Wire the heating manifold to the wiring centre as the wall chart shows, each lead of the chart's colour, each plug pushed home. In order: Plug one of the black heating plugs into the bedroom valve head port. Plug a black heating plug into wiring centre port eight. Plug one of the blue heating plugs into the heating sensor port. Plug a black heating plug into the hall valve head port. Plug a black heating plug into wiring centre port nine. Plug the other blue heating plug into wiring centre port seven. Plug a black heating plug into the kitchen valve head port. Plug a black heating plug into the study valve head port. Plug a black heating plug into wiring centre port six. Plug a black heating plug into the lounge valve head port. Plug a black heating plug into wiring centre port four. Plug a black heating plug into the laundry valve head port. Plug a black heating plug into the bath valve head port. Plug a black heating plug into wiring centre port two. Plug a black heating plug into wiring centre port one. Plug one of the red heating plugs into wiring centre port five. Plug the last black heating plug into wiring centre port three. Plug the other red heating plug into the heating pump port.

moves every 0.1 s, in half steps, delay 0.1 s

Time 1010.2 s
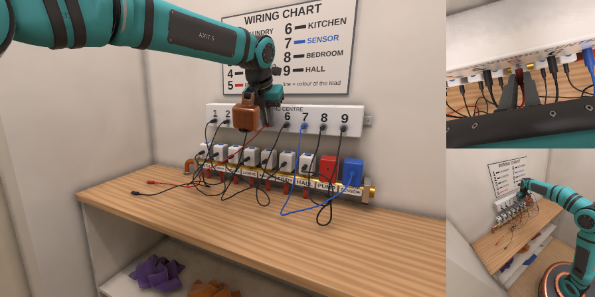C515 R535533441524588541586500449012

R505498515
R505498513
R505498513
R502498509
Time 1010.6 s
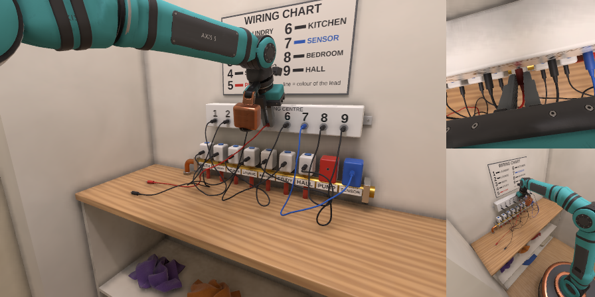C515 R536533442524589540586500449012

hold
R498498502
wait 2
R498496500500500500500
hold
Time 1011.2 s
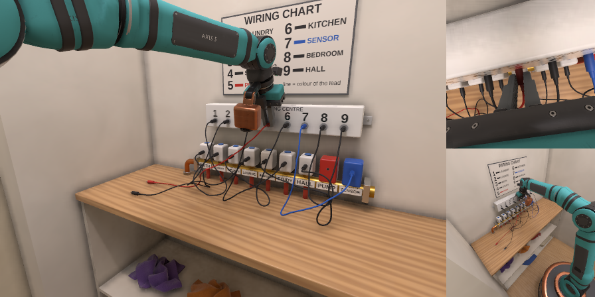C515 R537533443524588540586500449012

hold
hold
R496496499
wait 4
R498496498500500500510
